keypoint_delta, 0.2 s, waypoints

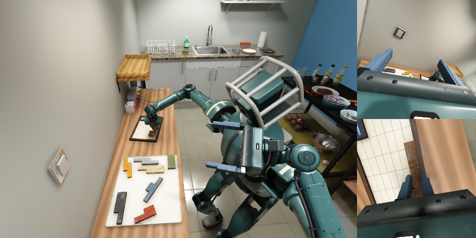R -164 821 988, 4 94 33, 99 -1 -10, 22. L 99 343 347, -96 7 29, 24 -39 89, 110. Base. Camera 880, 0 60 80, 100 -1 0

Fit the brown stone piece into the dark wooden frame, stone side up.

R498516498510500499490500501 L500501500 B500500500
